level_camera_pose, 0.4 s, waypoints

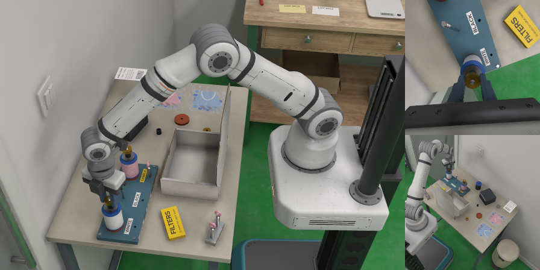R -262 1047 818, 0 100 0, 90 0 -43, 27. Base. Camera 1182, 0 70 72, 100 0 0
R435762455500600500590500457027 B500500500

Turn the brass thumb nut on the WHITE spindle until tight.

R435762455500600500590500456039
